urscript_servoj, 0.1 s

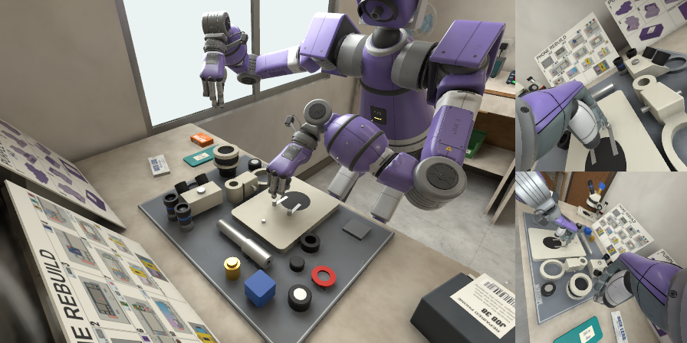R joints 63 67 2 117 90 -92 -7, 446 -310 218, 0 0 -100, 76 65 0, 4, tips 15 37 125, 24 56 125, 6 57 125, -10 40 66. L joints 88 19 -72 117 14 -103 80, 503 -25 62, 17 -3 -99, -98 -7 -16, 0, tips 21 -44 80, 17 -48 124, 6 -44 74, -10 -40 67. Torso joints 341. Base. Camera 932 361 514, -58 -60 -55, -72 69 -1
servoj([1.0940, 1.1633, 0.0358, 2.0386, 1.5792, -1.6144, -0.1253]) # right
rq_move(245) # right
set_thumb([0.015, 0.037, 0.125]) # right
set_index([0.024, 0.056, 0.125]) # right
set_middle([0.006, 0.057, 0.125]) # right
set_ring([-0.010, 0.040, 0.066]) # right
servoj([1.5294, 0.3266, -1.2649, 2.0504, 0.2454, -1.7930, 1.4038]) # left
rq_move(255) # left
set_thumb([0.021, -0.044, 0.080]) # left
set_index([0.017, -0.048, 0.124]) # left
set_middle([0.006, -0.044, 0.074]) # left
set_ring([-0.010, -0.040, 0.067]) # left
set_torso([0.341])
set_base([0.000, 0.000, 0.0000])

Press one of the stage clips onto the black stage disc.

rq_move(243) # right
set_thumb([0.015, 0.037, 0.124]) # right
servoj([1.5048, 0.3469, -1.3217, 2.1050, 0.1030, -1.7816, 1.4578]) # left
set_thumb([0.022, -0.044, 0.080]) # left
set_index([0.017, -0.049, 0.125]) # left
